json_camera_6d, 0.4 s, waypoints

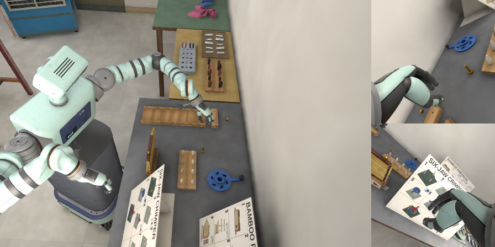R -289 222 860, -5 62 78, 96 23 -13, 19, tips 12 24 104, 18 55 105, 3 56 105. L 95 -8 1223, 4 64 76, -88 -34 33, 22, tips 13 -22 104, 18 -56 105, 3 -56 105. Base. Camera 1063, 5 -62 -78
{"right": {"position": [-0.289, 0.222, 0.860], "rotation": [0.260, -0.748, 0.611, 0.965, 0.231, -0.127], "gripper": 0.019, "thumb": [0.012, 0.024, 0.104], "index": [0.018, 0.055, 0.105], "middle": [0.003, 0.056, 0.105]}, "left": {"position": [0.095, -0.008, 1.223], "rotation": [-0.470, 0.687, -0.555, -0.882, -0.336, 0.331], "gripper": 0.022, "thumb": [0.013, -0.022, 0.104], "index": [0.018, -0.056, 0.105], "middle": [0.003, -0.056, 0.105]}, "base": [0.000, 0.000, 0.000]}

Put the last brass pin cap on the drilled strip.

{"right": {"position": [-0.288, 0.222, 0.860], "rotation": [0.260, -0.747, 0.612, 0.965, 0.231, -0.127], "gripper": 0.019, "thumb": [0.012, 0.024, 0.104], "index": [0.018, 0.055, 0.105], "middle": [0.003, 0.055, 0.105]}, "left": {"position": [0.202, -0.054, 1.315], "rotation": [-0.264, 0.754, -0.602, -0.960, -0.145, 0.240], "gripper": 0.022, "thumb": [0.013, -0.022, 0.104], "index": [0.018, -0.056, 0.105], "middle": [0.003, -0.056, 0.105]}, "base": [0.000, 0.000, 0.000]}
